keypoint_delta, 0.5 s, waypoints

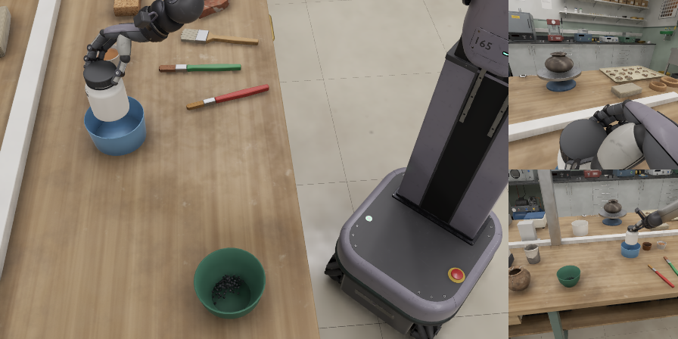R -284 690 747, -43 70 -57, -80 0 60, 54, tips 13 7 105, 18 74 106, 3 73 105, -10 69 102. Camera 865, 0 80 60, 100 1 0

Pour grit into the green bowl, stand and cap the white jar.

R499560497488500509512500491t501527495i500486499m500487498r500500500
